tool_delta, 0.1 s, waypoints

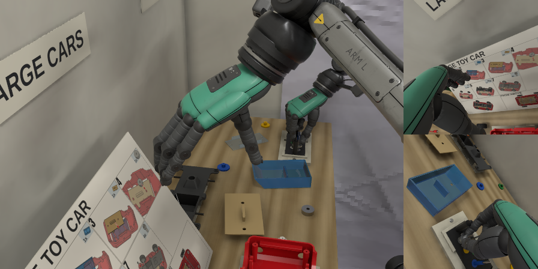R 242 609 1026, -4 100 0, -96 -4 -29, 0, tips 15 40 125, 16 60 126, 7 44 67, -10 41 59, -21 40 54. L 3 314 481, 0 100 0, 99 0 15, 96, tips 15 12 123, 21 -106 124, 4 -106 125, -13 -107 122, -28 -104 102. Base. Camera 654, -1 50 87, 100 3 0

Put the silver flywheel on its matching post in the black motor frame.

R500500508500500500501t500506498i501493498m500500500r500500500l501500500 L501500500 B500500500
